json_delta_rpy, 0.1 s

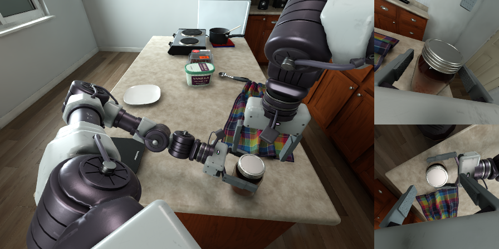R 419 158 1114, 0 0 -100, -57 82 0, 104. L 437 157 1002, 50 -85 -16, -84 -52 15, 104. Camera 109 67 1454, 47 56 -68, 76 -65 0

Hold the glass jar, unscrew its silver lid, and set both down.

{"right": {"position": {"x": -0.2, "y": 0.3, "z": 0.1}}, "left": {"position": {"x": 0.0, "y": 0.0, "z": -0.5}}}
